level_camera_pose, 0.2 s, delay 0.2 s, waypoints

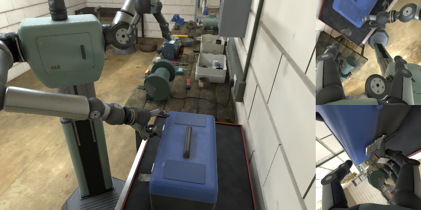R 4 572 772, 68 53 50, -61 79 -1, 79, tips 0 -49 145, 23 47 146, 0 47 147, -23 47 147. L -36 232 845, -1 100 0, -93 0 -37, 126, tips 0 76 145, 23 -74 147, 0 -74 147, -23 -74 147. Camera 1687, 0 53 85, 100 0 0
R501643443568553550439579499079t500500500i500500500m500500500r500500500 L491558461499600500407500463126t500500500i500500500m500500500r500500500

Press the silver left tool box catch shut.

R505640442559571539422563504077m500499500 L491558461500600500407500463126
